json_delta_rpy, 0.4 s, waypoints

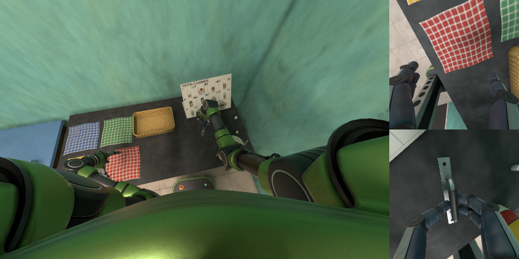R 565 -139 113, -9 -23 -97, -36 -90 24, 10, tips 0 -14 145, 12 13 147, -12 13 146. L 298 472 204, 0 0 -100, 94 -35 0, 126, tips 0 75 145, 12 -74 147, -12 -74 147. Base. Camera 95 -5 1002, 43 -5 -90, -11 -99 0

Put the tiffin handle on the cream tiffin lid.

{"right": {"position": {"x": -45.4, "y": -62.3, "z": 137.1}, "rotation": {"roll": -0.2, "pitch": -0.1, "yaw": -23.2}, "grip": 0.00, "thumb": {"thumb_x": 0.0, "thumb_y": 17.8, "thumb_z": -8.5}, "index": {"index_x": 0.0, "index_y": -16.0, "index_z": -6.9}, "middle": {"middle_x": 0.0, "middle_y": -15.0, "middle_z": -6.7}}, "left": {"position": {"x": -0.2, "y": -0.1, "z": 0.2}}, "base": {"forward": 0.0, "left": 0.1, "turn_left": 0.0}}
